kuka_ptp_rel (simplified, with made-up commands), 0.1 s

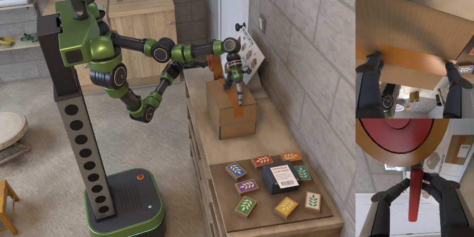R joints -46 23 81 -125 -49 -87, 675 124 213, 98 -17 -7, -9 -13 -99, 16, tips 0 -16 144, 12 19 146, -12 16 146. L joints -36 75 30 33 -83 131, 643 -264 207, -9 1 -100, 2 -100 -1, 126, tips 0 75 145, 12 -75 147, -12 -74 147. Torso joints 541. Base. Camera 25 -1567 1193, 19 77 -61, 95 -30 -8

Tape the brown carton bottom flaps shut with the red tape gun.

R: PTP_REL {A1 0.14, A2 -0.22, A3 -0.51, A4 -0.57, A5 -0.31, A6 0.90}
R: GRIP(1.3)
L: PTP_REL {A1 0.00, A2 0.06, A3 -0.14, A4 0.01, A5 0.06, A6 -0.04}
